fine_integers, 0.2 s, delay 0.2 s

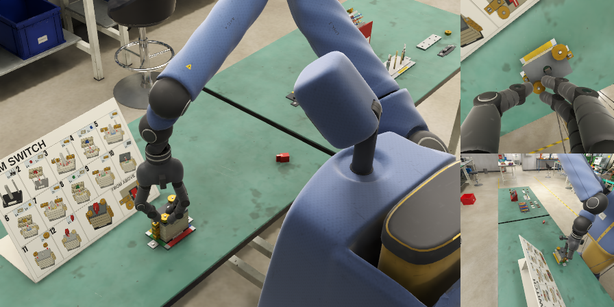R 515 131 101, -1 0 -100, -50 -87 0, 11, tips 0 -18 176, 15 16 178, -15 15 177. Base. Camera -477 835 1236, 57 -54 -62, -69 -73 0
51479,13092,10051,-30356,8062,171,1115,0,-1813,17611,1517,1618,17755,-1517,1486,17716,0,0,0

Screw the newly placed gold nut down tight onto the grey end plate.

51481,13068,9971,-30328,8058,162,0,0,1418,15870,1517,-1030,16503,-1517,-1016,16491,-1,5,-1
